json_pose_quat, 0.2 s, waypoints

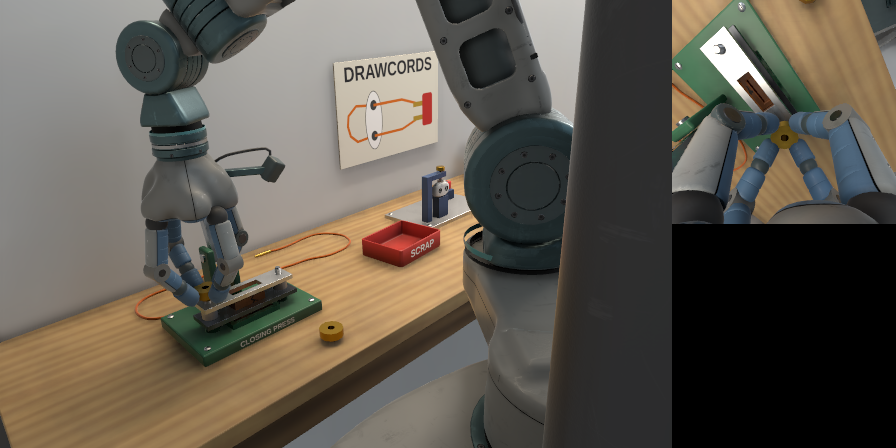R 441 174 928, 0 0 -100, -36 93 0, 23, tips 0 -20 157, 21 0 157, 0 22 157, -21 0 157. Camera -115 283 1197, 83 -44 -35, -49 -87 -7
{"arm": {"position": [0.441, 0.174, 0.928], "rotation": [0.000, 0.186, -0.983, -0.001], "gripper": 0.023, "thumb": [0.000, -0.020, 0.157], "index": [0.021, 0.000, 0.157], "middle": [0.000, 0.022, 0.157], "ring": [-0.021, 0.000, 0.157]}}

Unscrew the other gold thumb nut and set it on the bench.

{"arm": {"position": [0.439, 0.174, 0.941], "rotation": [0.000, 0.181, -0.983, -0.001], "gripper": 0.008, "thumb": [0.000, -0.014, 0.153], "index": [0.008, 0.000, 0.152], "middle": [0.000, 0.007, 0.151], "ring": [-0.009, 0.000, 0.152]}}
